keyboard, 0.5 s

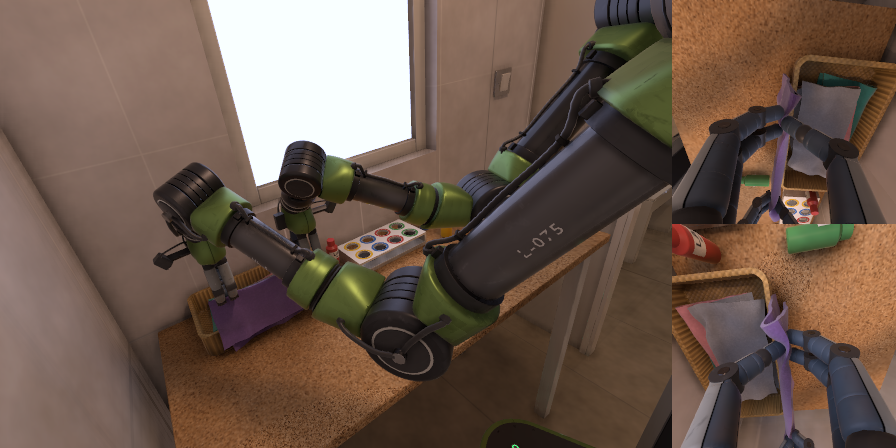R -114 382 580, 0 100 0, 53 0 -85, 0, tips 0 -6 142, 12 9 145, -12 10 145. L -265 370 489, 0 100 0, -53 0 85, 0, tips 0 6 142, 12 -8 145, -12 -8 145. Base. Camera 517, -6 45 89, 99 13 0

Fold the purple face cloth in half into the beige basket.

R> a17 f18 w25 L> a17 f19 w28
